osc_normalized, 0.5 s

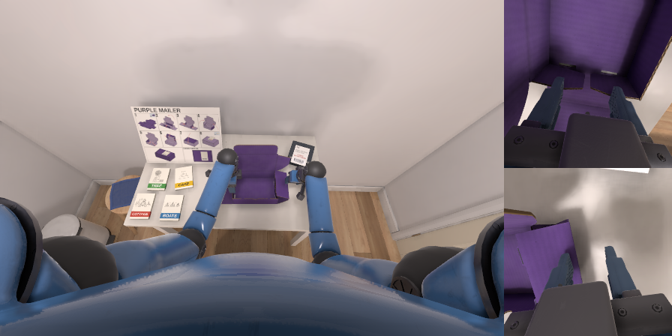R 506 -180 877, 28 17 -94, 2 -98 -17, 45. L 484 102 878, 1 0 -100, -100 -3 -1, 63. Base. Camera 94 1 1699, 50 1 -86, 3 -100 0

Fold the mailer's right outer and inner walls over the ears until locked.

[-0.021, 0.426, 0.039, 0.018, -0.272, -0.046, 0.03, 0.000, 0.000, 0.000, 0.000, 0.000, 0.000, -0.35, 0.000, 0.000, 0.000]
